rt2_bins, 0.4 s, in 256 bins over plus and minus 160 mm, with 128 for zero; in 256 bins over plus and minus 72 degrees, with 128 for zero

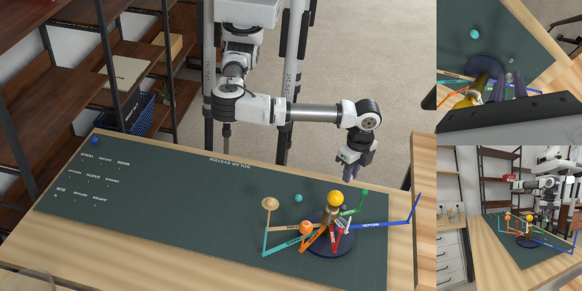R 554 410 154, 0 0 -100, -79 61 0, 18. Base. Camera 1542 305 1086, -72 -21 -66, -29 96 0

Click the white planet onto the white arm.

0 197 133 176 128 128 105 255 128 128 128
